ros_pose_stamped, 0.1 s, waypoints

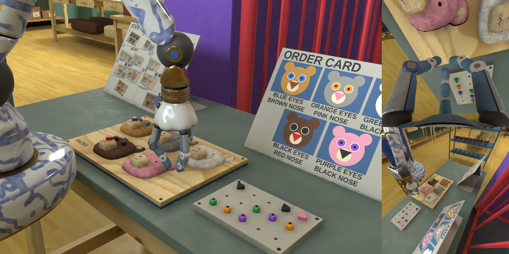R 366 -205 75, 0 1 -100, 69 -73 0, 19, tips 0 -18 147, 15 9 147, -15 8 147. Base. Camera -158 -793 488, 64 66 -38, 72 -69 0
pose: {position: {x: 0.3661, y: -0.2046, z: 0.0751}, orientation: {x: -0.930, y: -0.369, z: -0.002, w: 0.003}}
gripper: {position: 0.0187}
thumb: {thumb_x: 0.0000, thumb_y: -0.0176, thumb_z: 0.1466}
index: {index_x: 0.0152, index_y: 0.0087, index_z: 0.1466}
middle: {middle_x: -0.0147, middle_y: 0.0084, middle_z: 0.1469}
base: {forward: 0.0000, left: 0.0000, turn_left: 0.000}

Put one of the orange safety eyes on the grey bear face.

pose: {position: {x: 0.3712, y: -0.2973, z: 0.0688}, orientation: {x: -0.909, y: -0.416, z: 0.003, w: -0.003}}
gripper: {position: 0.0182}
thumb: {thumb_x: 0.0000, thumb_y: -0.0169, thumb_z: 0.1469}
index: {index_x: 0.0148, index_y: 0.0083, index_z: 0.1464}
middle: {middle_x: -0.0149, middle_y: 0.0084, middle_z: 0.1469}
base: {forward: -0.0004, left: -0.0003, turn_left: 0.000}
